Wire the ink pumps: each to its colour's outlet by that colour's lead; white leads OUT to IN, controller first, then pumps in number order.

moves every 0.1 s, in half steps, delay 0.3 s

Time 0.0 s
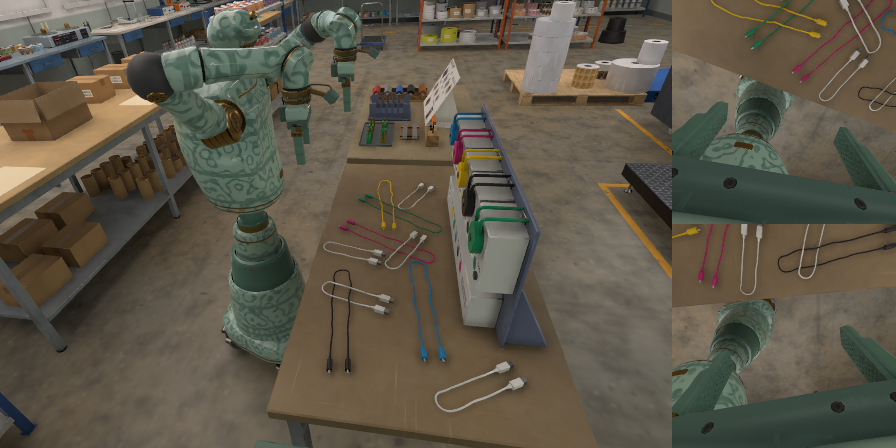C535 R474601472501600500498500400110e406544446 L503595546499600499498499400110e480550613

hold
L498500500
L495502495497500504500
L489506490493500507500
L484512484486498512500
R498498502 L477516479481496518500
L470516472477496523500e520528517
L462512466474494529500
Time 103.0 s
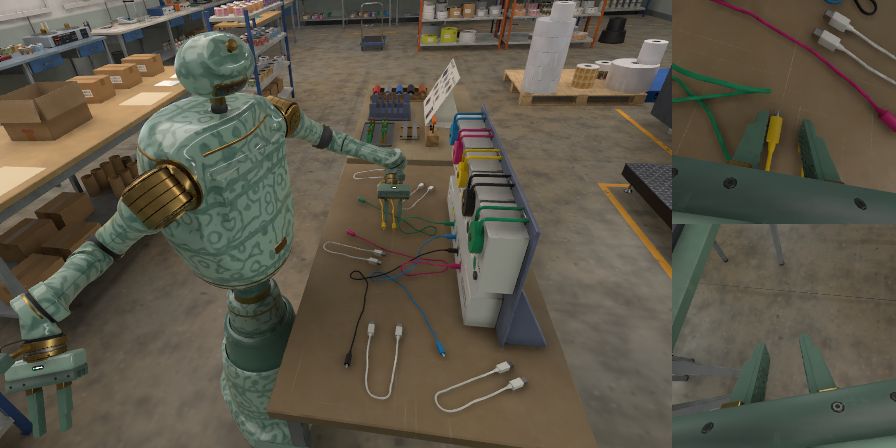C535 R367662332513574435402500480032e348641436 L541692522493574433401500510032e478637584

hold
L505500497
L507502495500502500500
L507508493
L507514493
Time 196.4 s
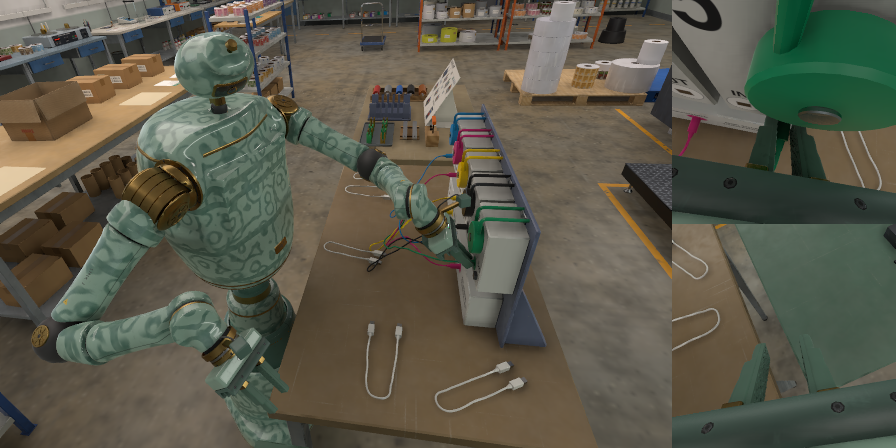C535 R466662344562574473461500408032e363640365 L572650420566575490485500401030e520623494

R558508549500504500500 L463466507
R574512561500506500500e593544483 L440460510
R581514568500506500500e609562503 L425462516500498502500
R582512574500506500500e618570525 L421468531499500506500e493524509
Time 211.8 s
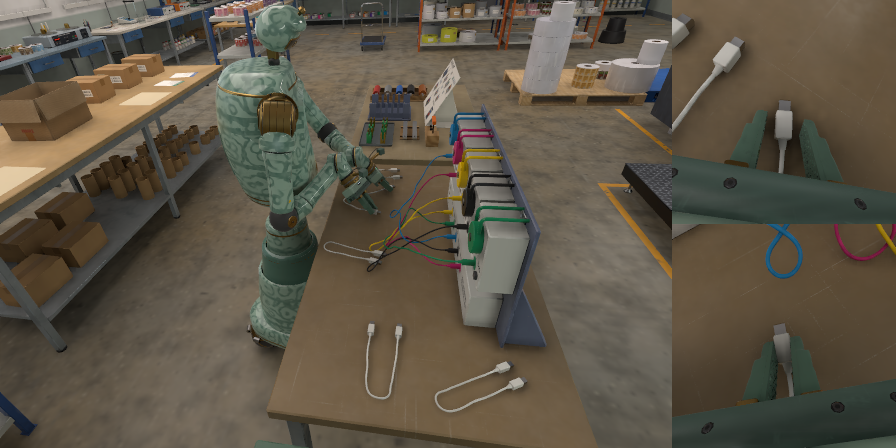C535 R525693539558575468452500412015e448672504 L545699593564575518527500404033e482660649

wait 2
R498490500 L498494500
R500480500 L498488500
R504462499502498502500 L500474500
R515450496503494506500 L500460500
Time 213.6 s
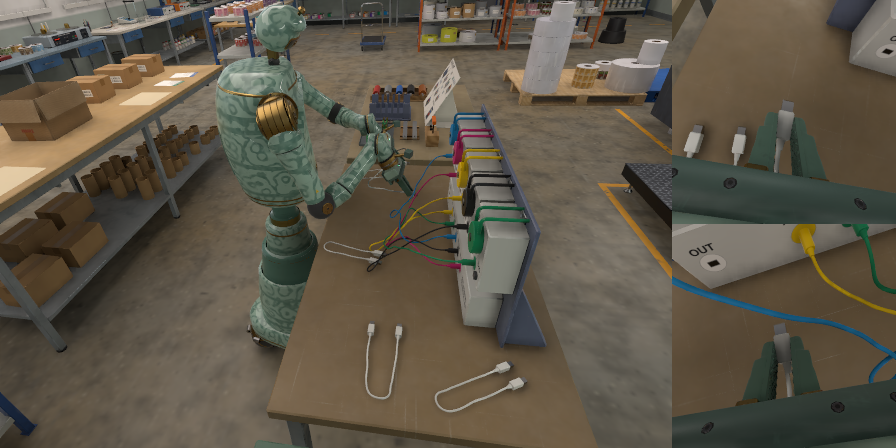C535 R561680548557581485475499403015e481667514 L562674600566575492488500401015e493643668

R550516491 L546488502500510500500
R527510494 L526492502500506500500
R508506497 L508496499
R502502498
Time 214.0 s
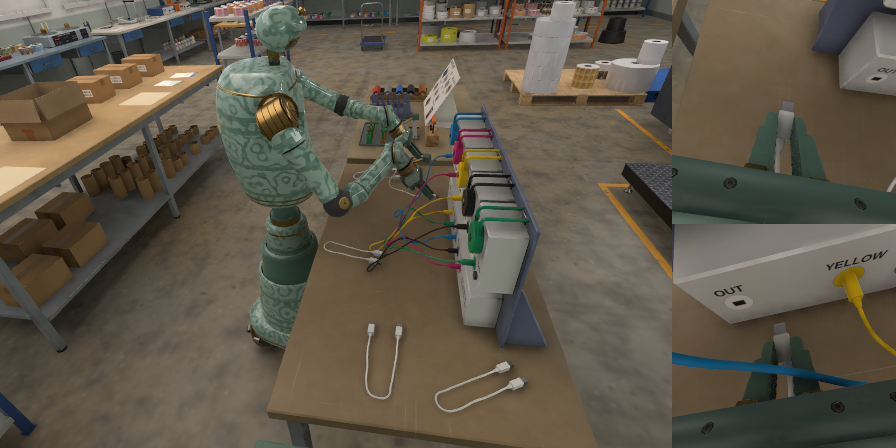C535 R580685549564576489483500401015e493661507 L578670602564575482474500404015e499636668

hold
hold
hold
hold
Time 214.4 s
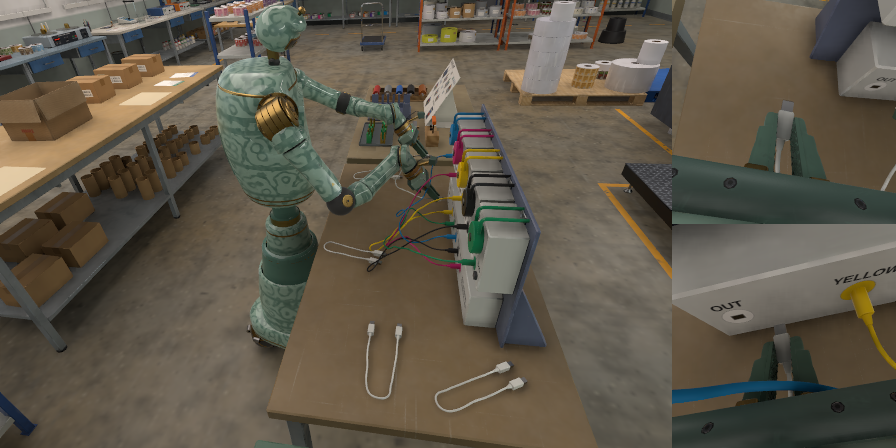C535 R584687548565575490484501401015e495659506 L582669602564575481471500404015e501634667

hold
R503498508 L500500500
R507498521
R515498540498500498500
R521498553499498496500
R520496545499498496500
R513498526
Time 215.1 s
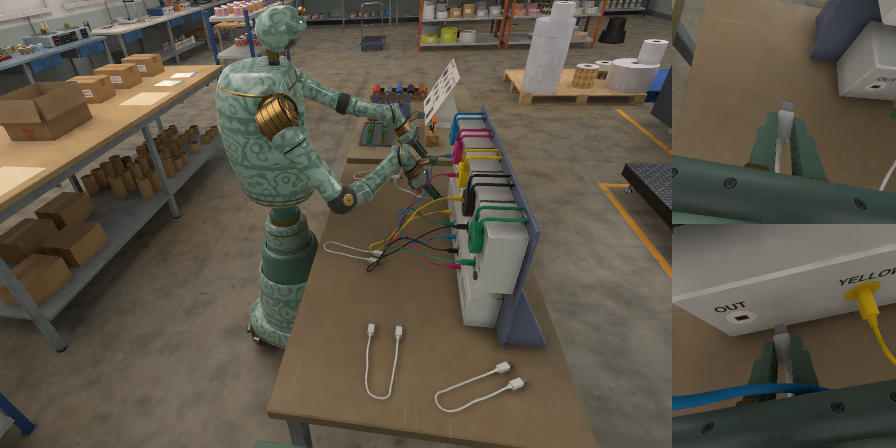C535 R585687550565575490484500401015e496659508 L582669602564575481471500404015e501634667

R505498509
hold
R500498500
hold
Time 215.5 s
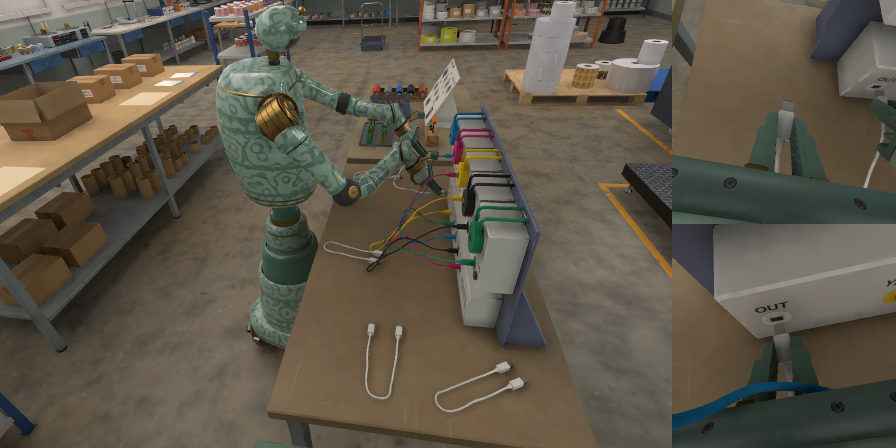C535 R589687558567574489485500401015e500657515 L582669602564575481471500404015e501634667

hold
R502498500
R506498499
R510500499
R512500498
R510498497e511490495
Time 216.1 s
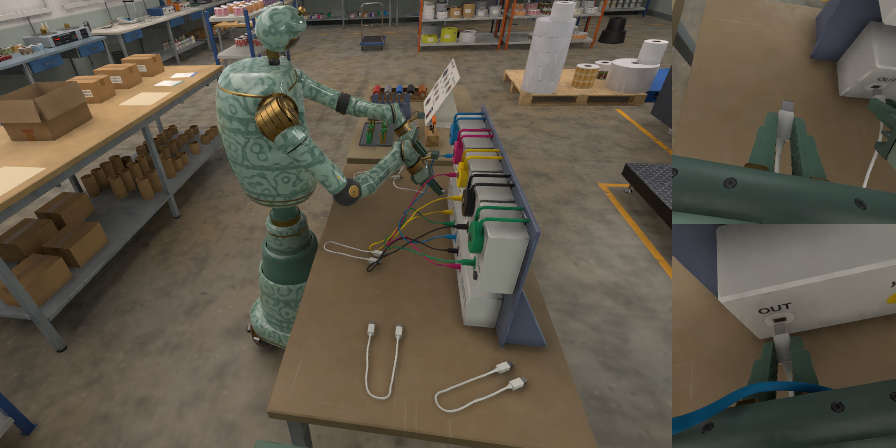C535 R589687559567574490485500401015e500657516 L582669602564575481471500404015e501634667

R512498498
R514496498
R516496498
R518496499
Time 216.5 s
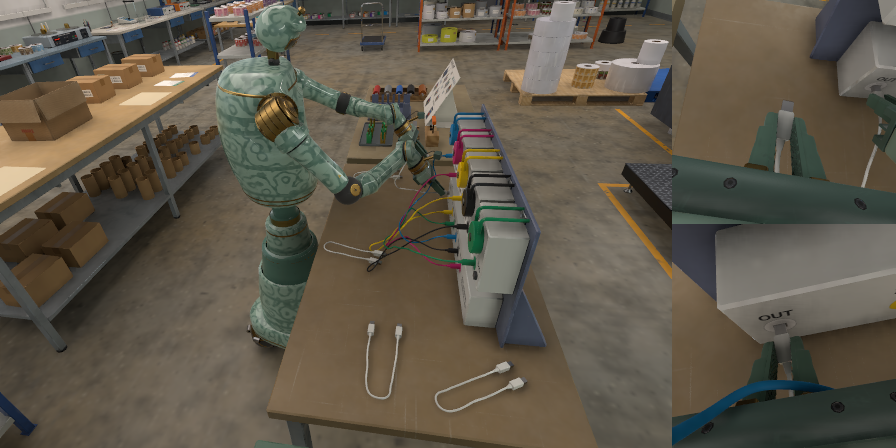C535 R591687558566574489485500401015e502655516 L582669602564575481471500404015e501634667

R521496497
R523496497
R502500500500500498500
hold
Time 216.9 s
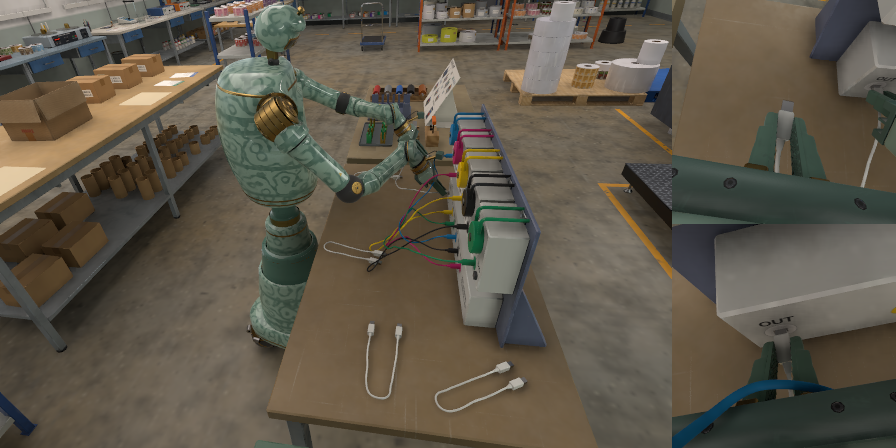C535 R592687558565575490485500401015e503654516 L581669602564575481471500404015e501634667

hold
hold
hold
hold
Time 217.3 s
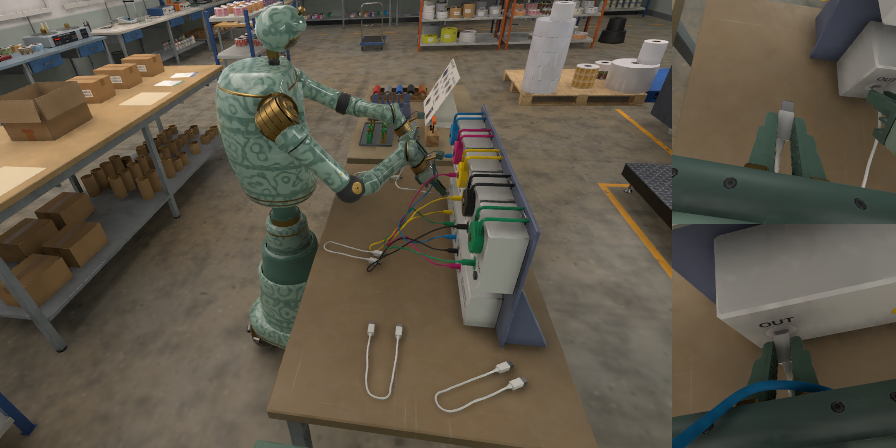C535 R593687558565575489484500401015e503655516 L582669602564575481471500404015e501634667

R504498501500498498500
R508496501
R512496500
R516496498
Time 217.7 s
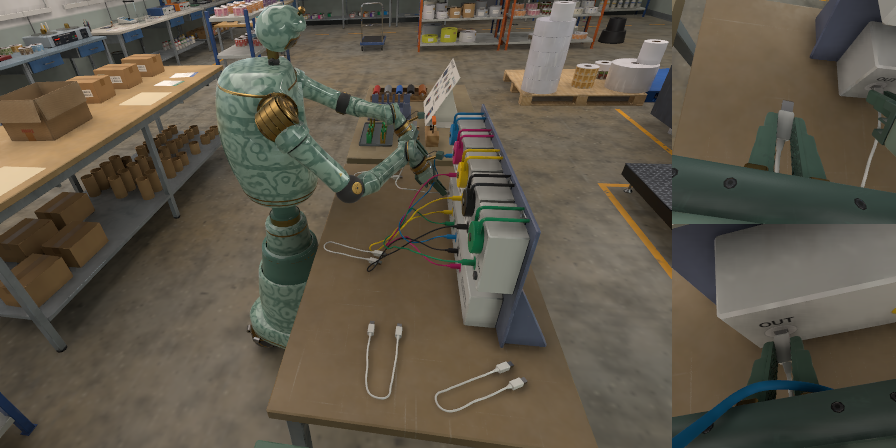C535 R593687558566575490484500401015e503654516 L582669602564575481471500404015e501634667

R521496497499500496500
R525496497
R529496496
R533496495
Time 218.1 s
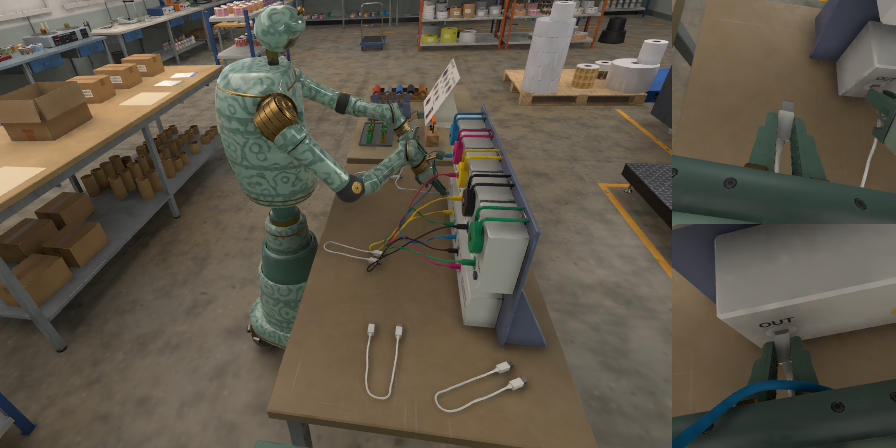C535 R593687558565575490485500401015e503654516 L581669602564575481471500404015e501634667

R533496495
hold
R504502501500500500500
hold
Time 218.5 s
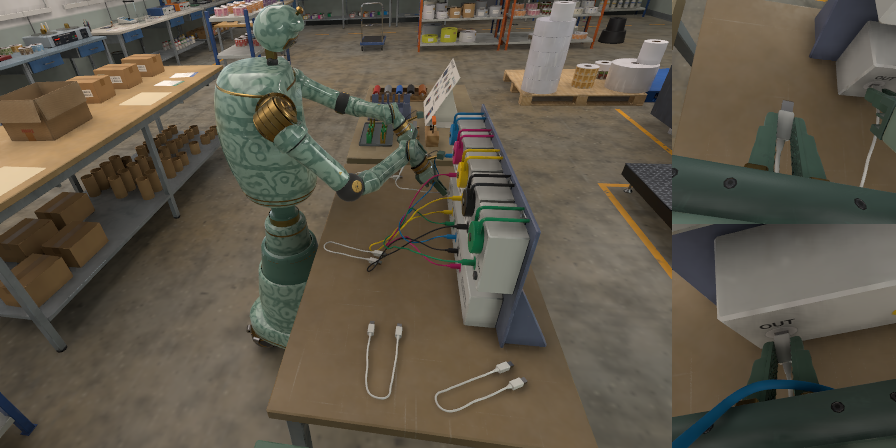C535 R593687558565576490485500401015e504653517 L581668602564574481471500404015e500634667

hold
hold
hold
hold
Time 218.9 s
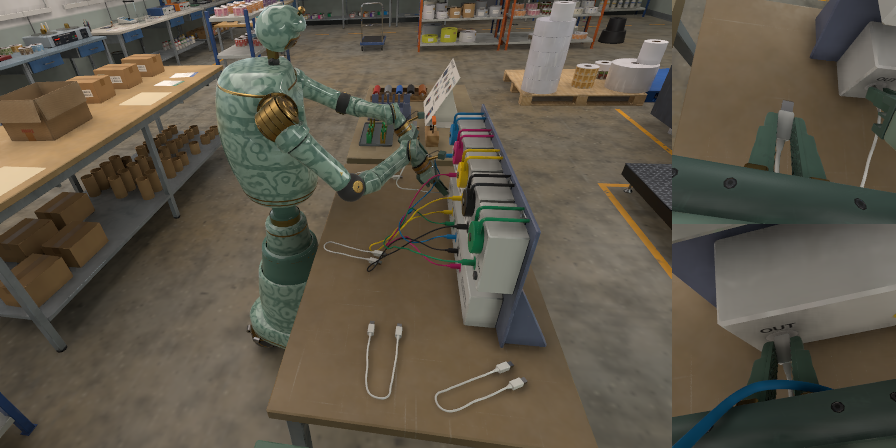C535 R594687558565576489484500401015e504654517 L582669602564575481471500404015e501634667

R502500500
hold
hold
hold
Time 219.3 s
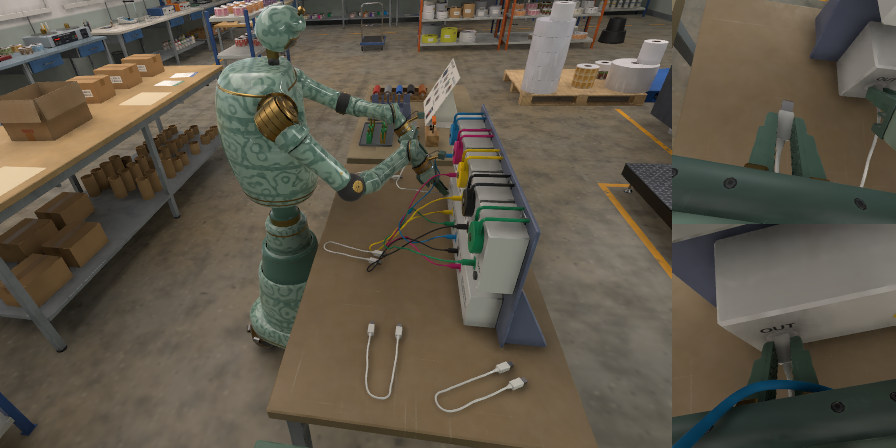C535 R594687558565576489484500401015e504654517 L582669602564575481471500404015e501634667

R500500500
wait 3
R500502500499500504517
R502504500501502506500 L498498500
R500500500 L492494499
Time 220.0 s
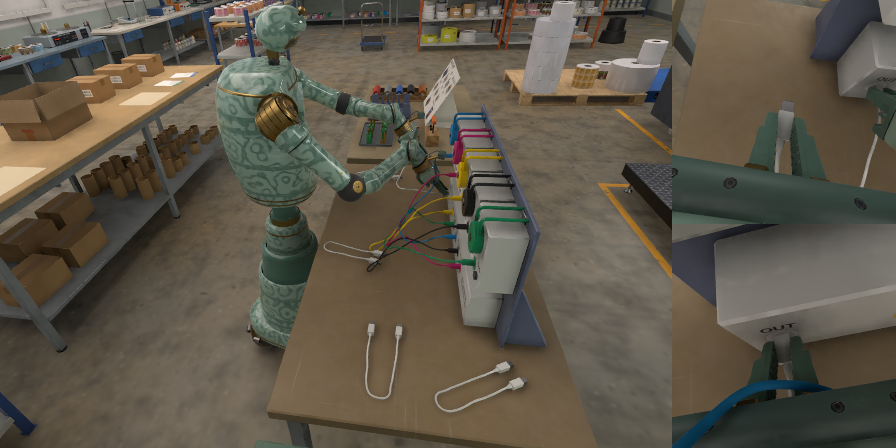C535 R594687558565576489484500401015e504654517 L582669602564575481471500404015e501634667

R492490501500500502500 L480488499500498500500
R475476505 L458470496500494500500
R458462508 L441450490500492500500
R436454513 L448430481500490500500
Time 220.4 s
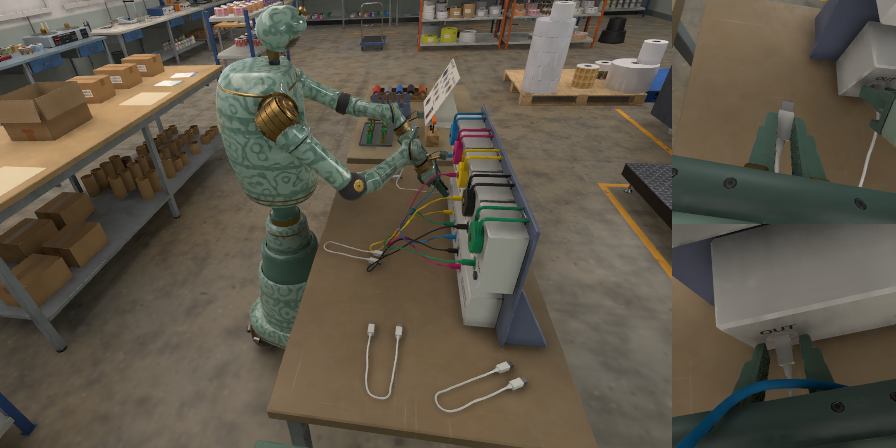C535 R594687558562577489483500401032e504653518 L581668602564575481471500404015e500634667

R417452517500498500500 L472418470500488500500
R411444514500488500500e452534499 L510420457502486500500
R412436506500474500500e456528486 L540432445502488500500
R420430497500458500500e465520465 L549456426500492500500
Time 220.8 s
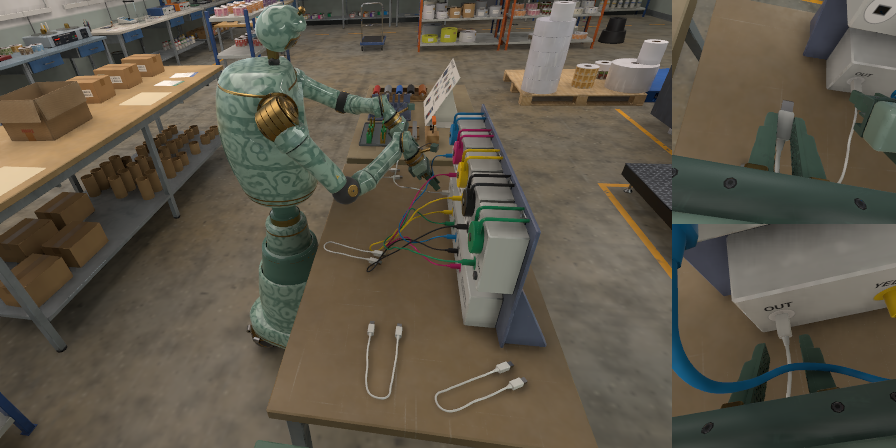C535 R584679560562577490484500401032e500657518 L571657599565574484477500403015e500634669

R425434489502444500500 L542476415
R421462485502434500500 L539498423
R416496482502434500500 L543512441500500498500
R411528484502438500500 L546518462
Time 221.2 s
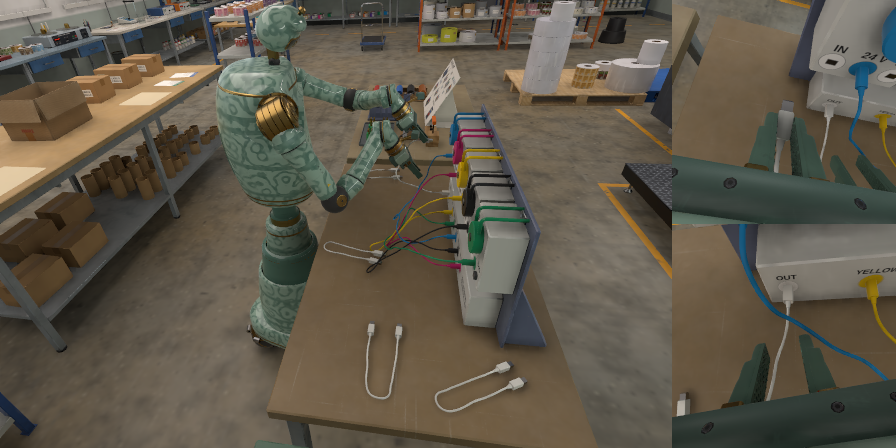C535 R566666561564577505507500400032e490663515 L579645586565575490484500401015e509627655

R417544484502446500500 L544518476
R439538489502464502500 L532514488
R467522493502480502500 L519508495
R486510498
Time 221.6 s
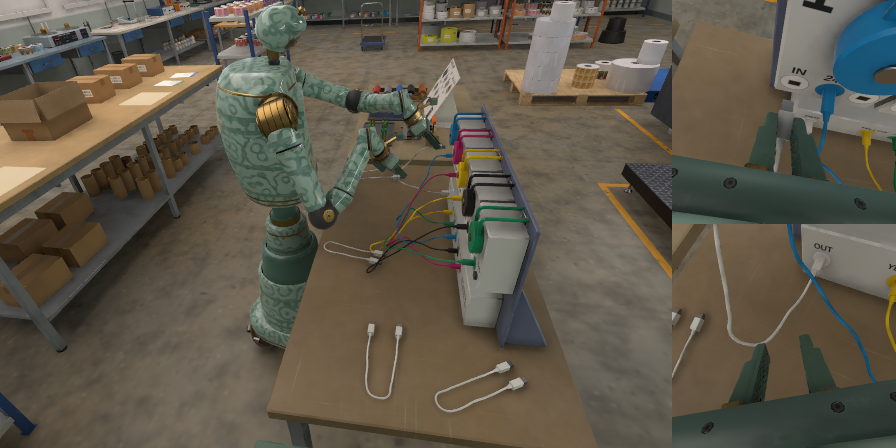C535 R549666557556576533550501413032e481664495 L588648575565575490485500401015e513624640

L502502500
R498500500500498500500
hold
R500500500500500500500
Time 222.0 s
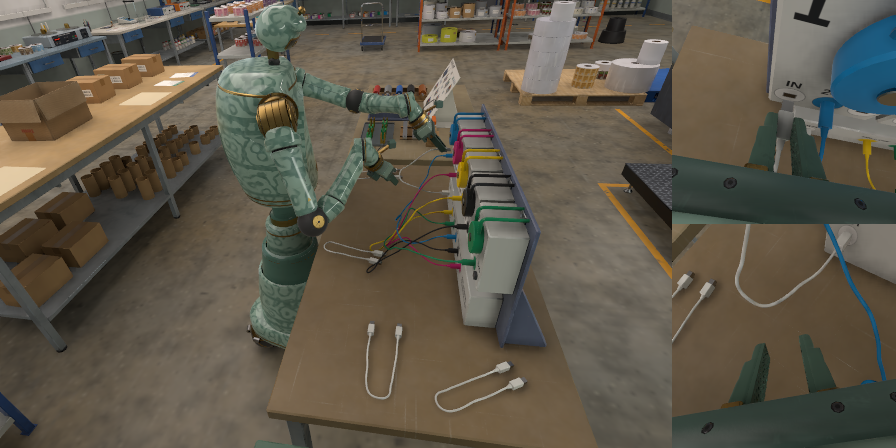C535 R543670556551576541561502421032e474663484 L591649574566575490485500401015e514623636

hold
L502500498
L505500497
L506500497
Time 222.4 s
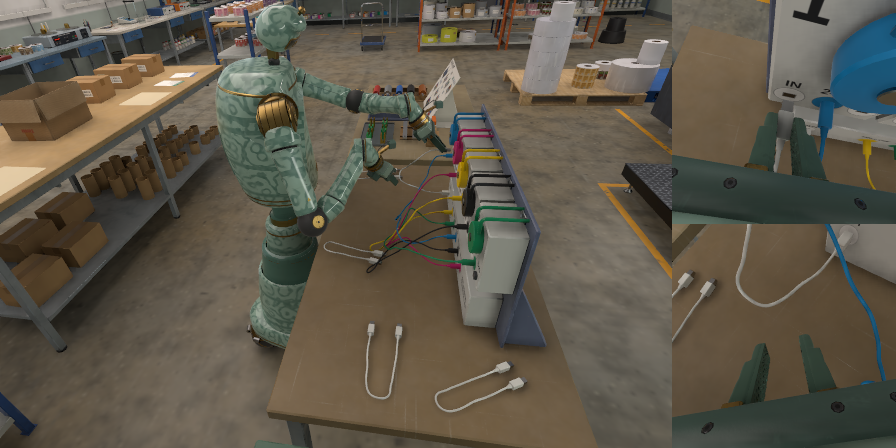C535 R543670556551576541561502421032e474663484 L591650574566575490485500401015e514623636

L508498499
L510498499
L510498499
L508498497
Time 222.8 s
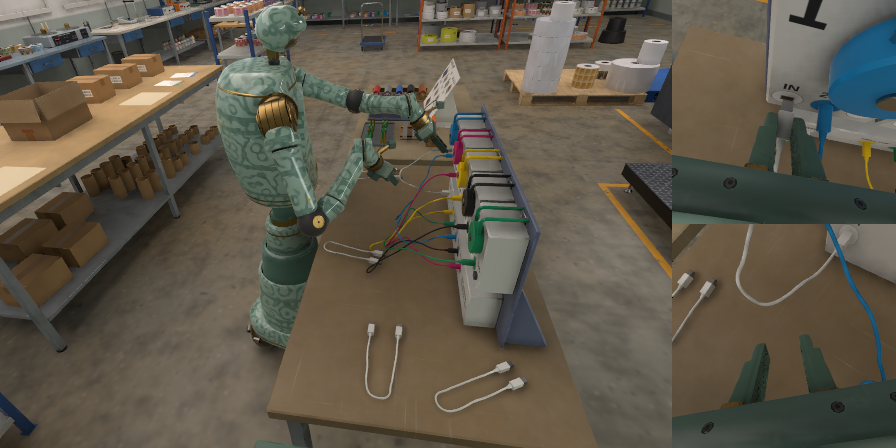C535 R543670556551576541561502421032e474663484 L593650573566575490485500401015e514622635

L510498497500500500500
L512498498
L512498498
L514498498
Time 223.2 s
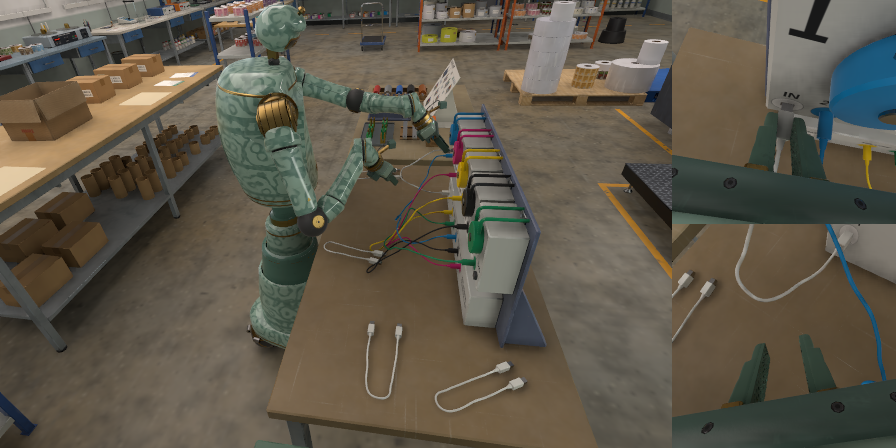C535 R543670556551576541561502421032e474663484 L595650573565575490485500401015e514621634

L517498496
L521498497
L523498495
L523498497
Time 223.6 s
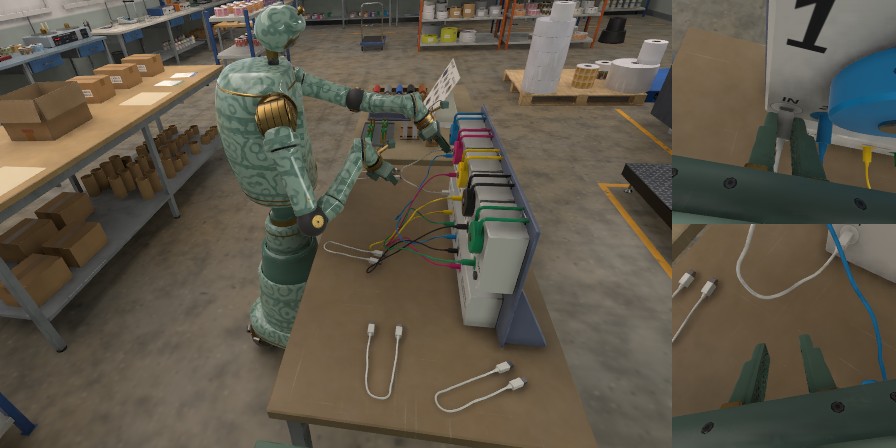C535 R542670556551576541561502421032e474663484 L596650573564576490485500401015e514620632

L525498495
hold
L506502499500500500500
L506500499500500498500
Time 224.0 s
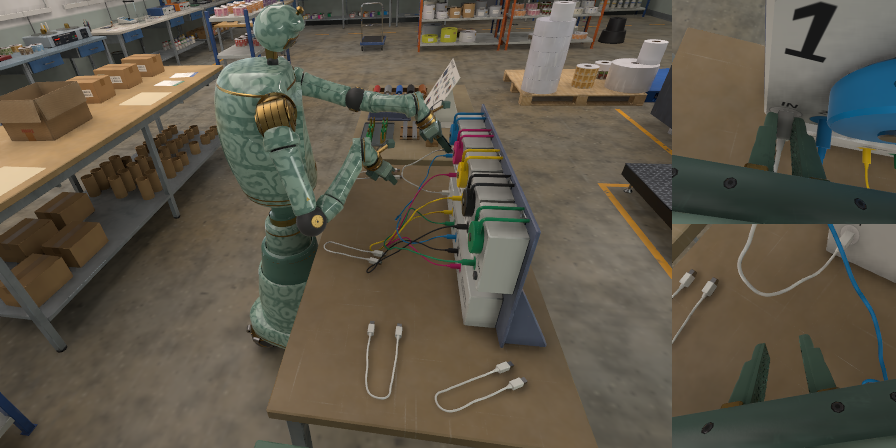C535 R542670556551576541561502421032e474663484 L597650573564576490485499401015e515619631

hold
hold
hold
hold
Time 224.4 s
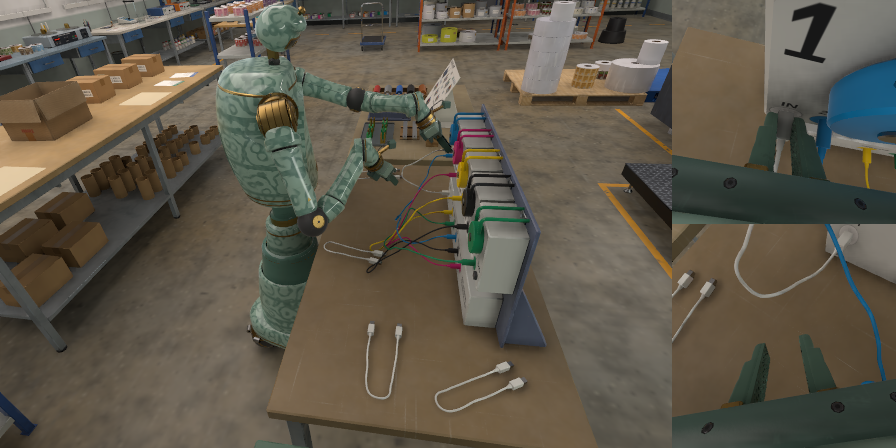C535 R543670556551576541561502421032e474663484 L597650573564576490485500401015e515620631

L502502498500500500500
hold
hold
hold
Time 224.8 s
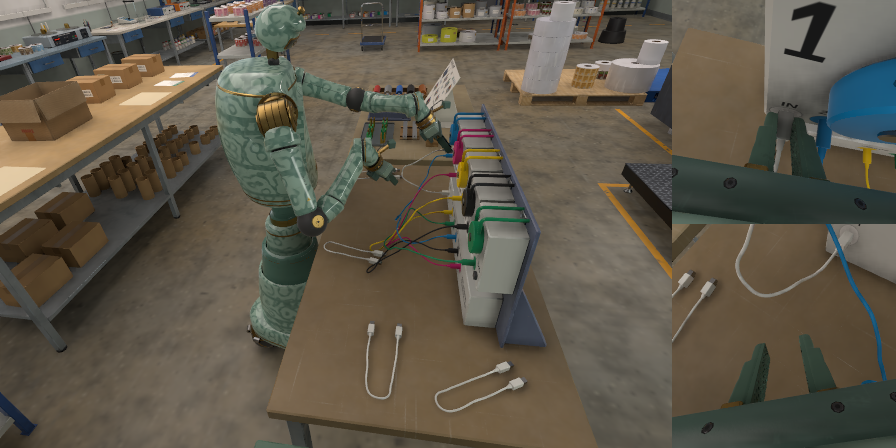C535 R542670556551576541561502421032e474663484 L597650573564576490485500401015e515620631

L500500500
hold
hold
hold
L502500498500500500517
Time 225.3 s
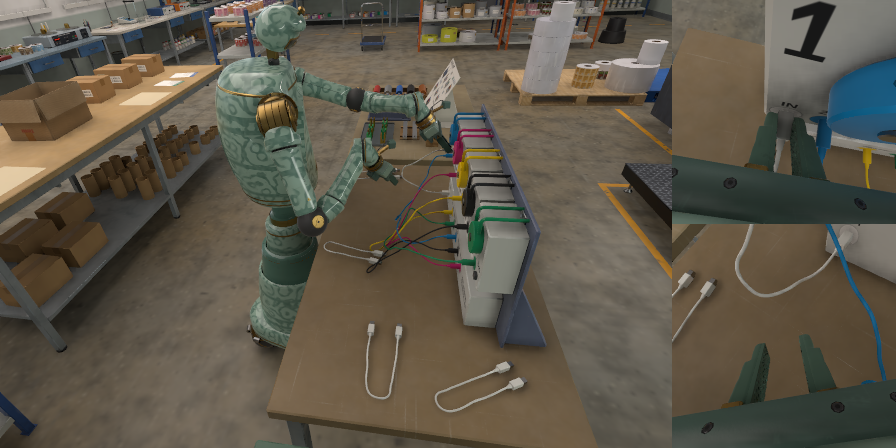C535 R543670556551576541561502421032e474663484 L597650573564576490485500401015e515620631

L504498499
R497500492 L504496501
R497498477500504500500 L498490500
R491496448500508500500 L486476502
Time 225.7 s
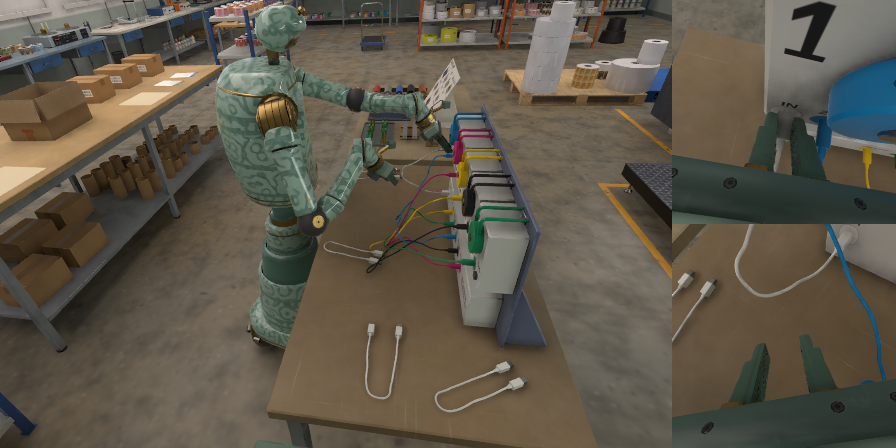C535 R543670556551576541561502421032e474663484 L597650573564576490485500401015e515620631

R483494419500512500500 L465464505
R478494396500514500500 L442458510
R478494386500516500500e427454419 L425462514
R480494384500518498500 L418478523500498500500
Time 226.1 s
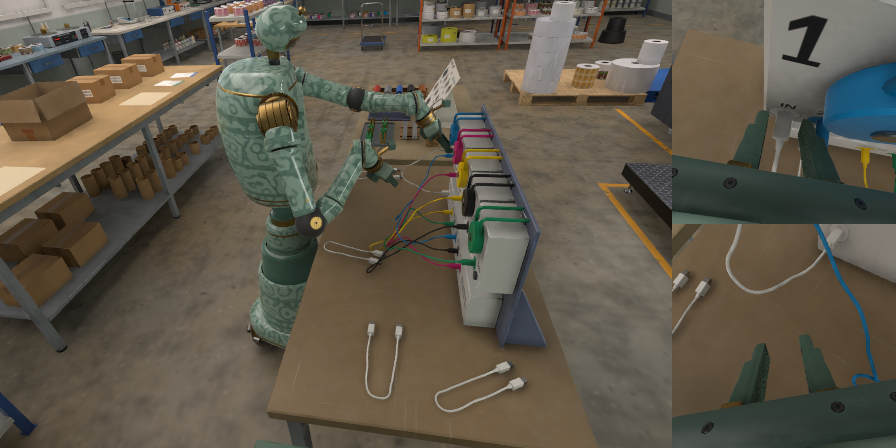C535 R542670551552576540559502419032e471661480 L596648573564576490485500401032e515620632

R478494384500520498500 L418496537500496500500
R478492382498520500500e413440443 L433524557500494500500e477536565
R478492382498520500500e412448463 L449550574500492500500e470538572
R476492382498522500500e407458483 L462568586502488500500
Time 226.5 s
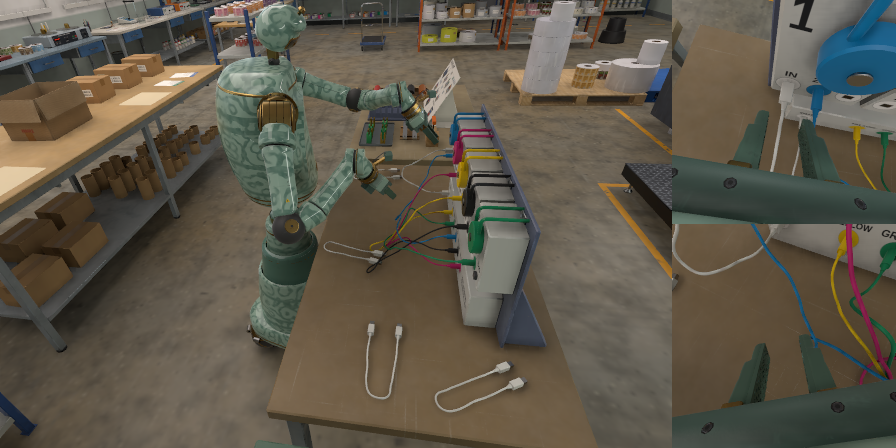C535 R538669528556576534549502413032e457652463 L582641576564576490485500401032e513623640

R474492381500524500500e409468499 L465572588500488500500
R474492381500526500500 L466572586500488500500
R473494379498530498500 L465572588500488500500
R470490381498536498500 L467570588500490500500
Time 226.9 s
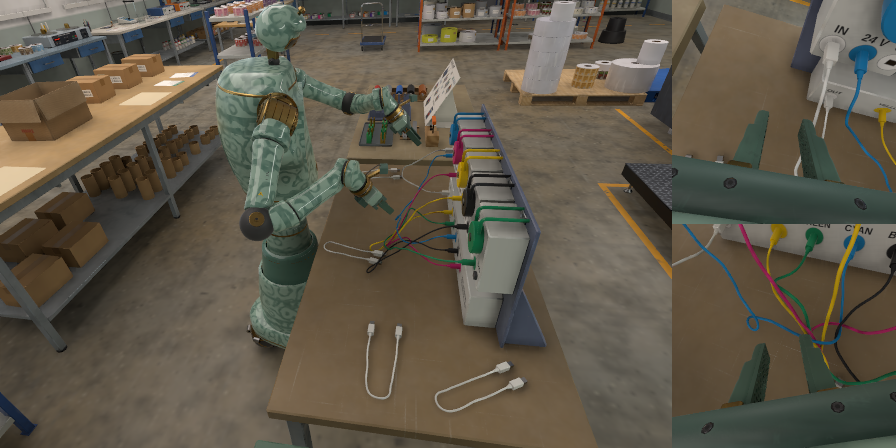C535 R533667503561575525537501407032e438640454 L570649590566575494491500400032e507632655

R466488382498542500500 L467570588500490500500
R464486394498546500500e455506532 L466572586500488500500
R466488408498546500500 L466572584502488498500
R474492438498536500500 L471574575502490498500
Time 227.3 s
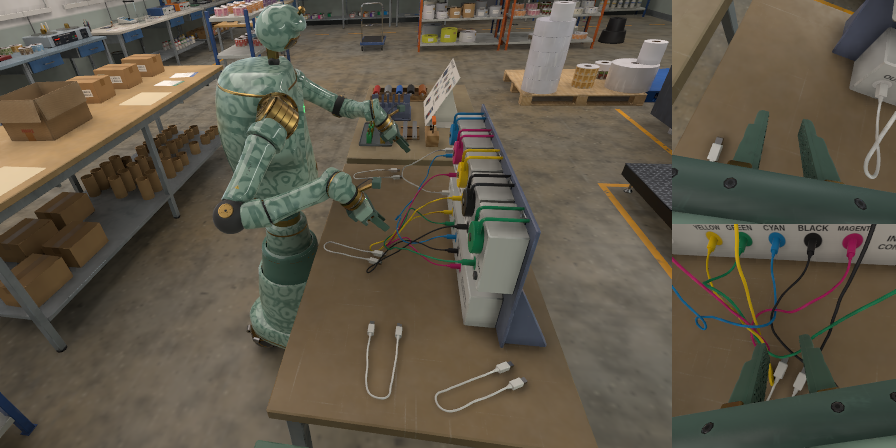C535 R527665478565575512517501401032e422636457 L563664608566575499499500400032e495639671

R484496468498522500500 L478574557500492500500
R494500487 L487572535500496500500e471508518
R499500496500504500500 L494564515e485508504
L497542504
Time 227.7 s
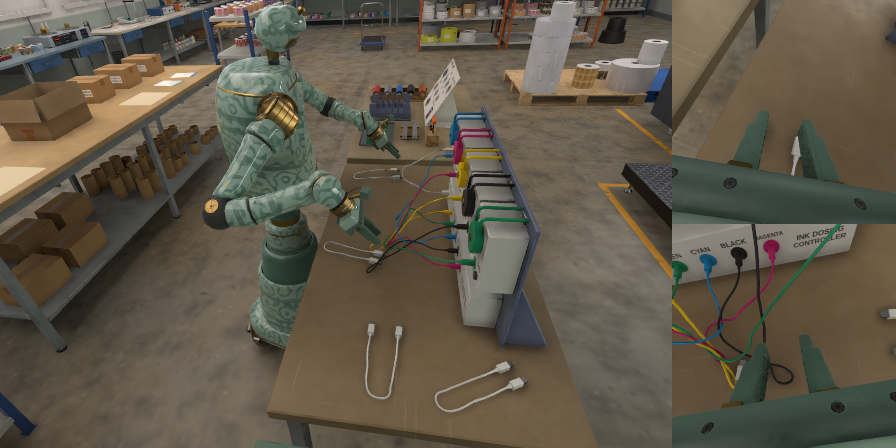C535 R521662460566575492488500401032e414636462 L557679625567574504506500400032e481642683

R498500500 L498522500
L498508500
hold
hold
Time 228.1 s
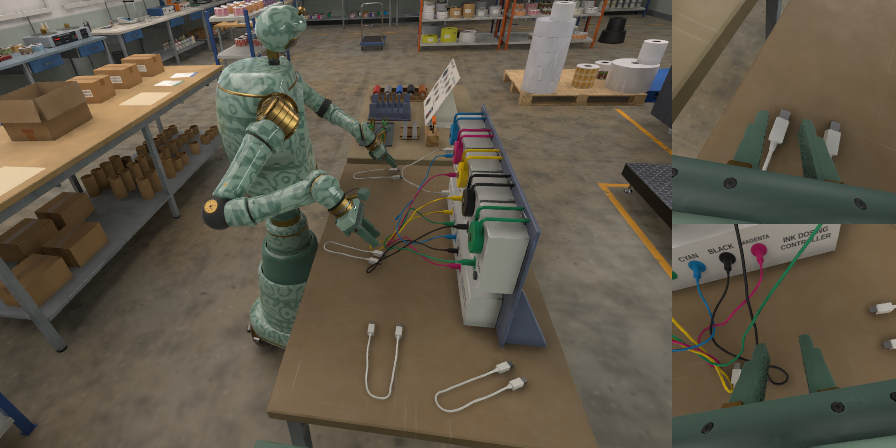C535 R520662458566574489484500401032e414637463 L555692629567574506508500400032e477644685

hold
hold
L500500500500504500500
L502502500500512500500
L504506503500520498500
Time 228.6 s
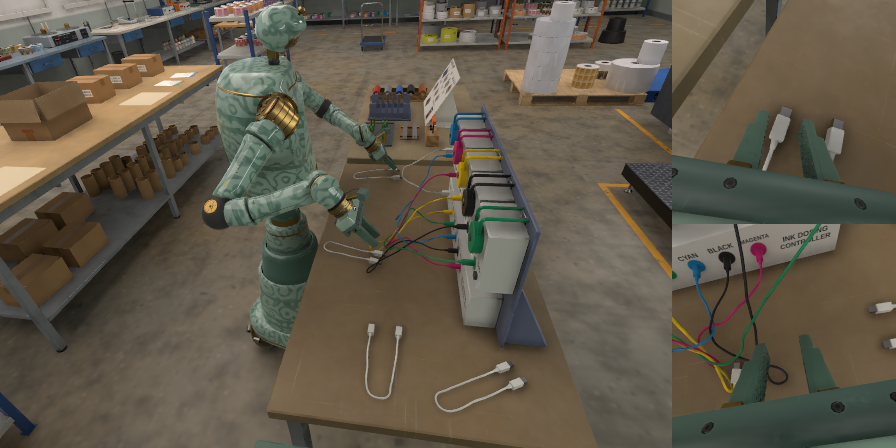C535 R520662458566574489484500401032e414637463 L555693629567574506508500400032e477644684

L503512505498526498500
L499518504498520500500
L500520502500510500500
L500518500
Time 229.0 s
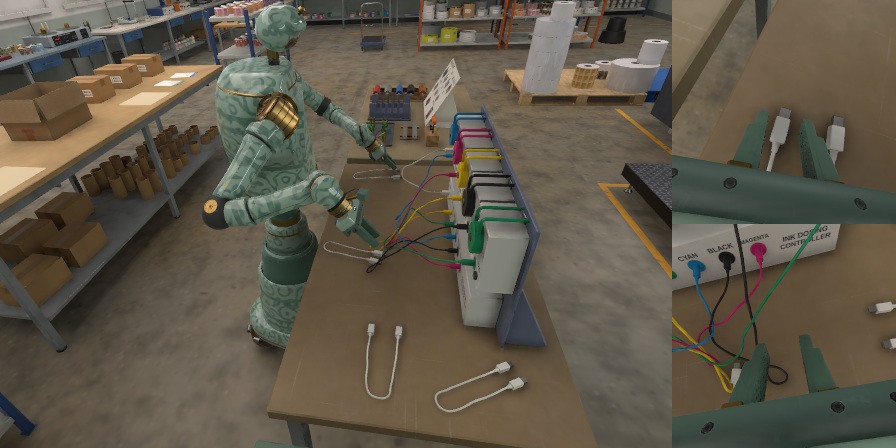C535 R520662458566574489484500401032e414637463 L555694630568574499498500400032e476642686

L498512498
hold
hold
hold
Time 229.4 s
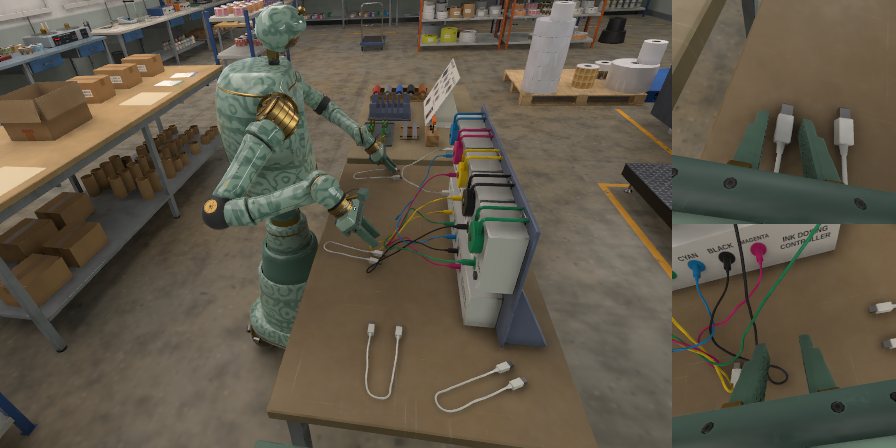C535 R520662458566575489484500401032e414637463 L556698630567574494491500400032e475641688

L500500500500500500468
hold
hold
hold
hold
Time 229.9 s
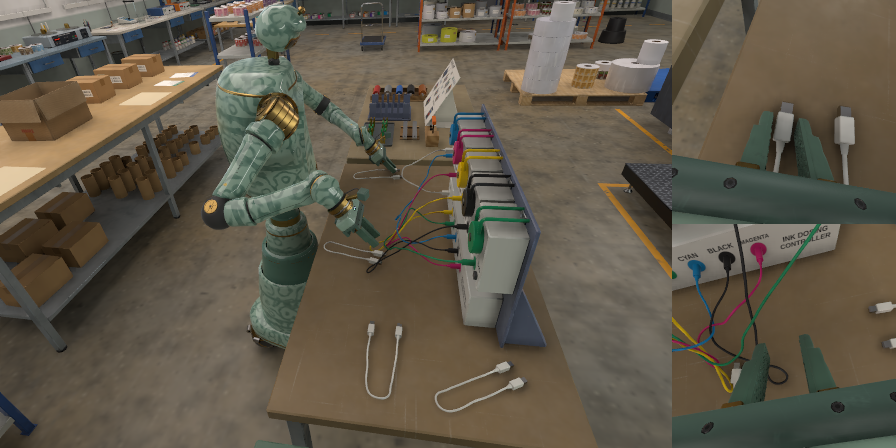C535 R520662458566574489484500401032e414637463 L555698630567574494491500400015e475642688

hold
R505496507 L500494502
R514494516500496500500 L497488504500498500500
R533486539500492502500 L488478510500494500500
R552478562500488502500 L475474523500488500500
R566470580500484502500 L452478542500478500500
R573468587500482502500 L433486557500470500500e451490533
